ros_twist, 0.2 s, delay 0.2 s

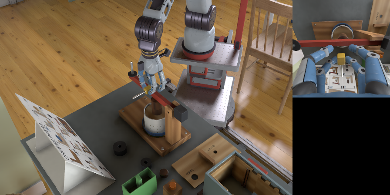R 811 -89 261, 1 -1 -100, 57 82 0, 38, tips 18 -27 146, 18 27 147, -18 16 149, -18 -17 149. Base. Camera 1705 223 1087, -69 -26 -68, -30 95 -5

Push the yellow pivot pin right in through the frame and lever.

twist: {linear: {x: -0.079, y: 0.228, z: -0.001}, angular: {x: 0.00, y: 0.00, z: 0.00}}
gripper: {position: 0.038}
thumb: {thumb_x: 0.000, thumb_y: 0.000, thumb_z: 0.000}
index: {index_x: 0.000, index_y: 0.000, index_z: 0.000}
middle: {middle_x: 0.000, middle_y: 0.000, middle_z: 0.000}
ring: {ring_x: 0.000, ring_y: 0.000, ring_z: 0.000}
cmd_vel: {linear: {x: 0.000, y: 0.000}, angular: {z: 0.00}}
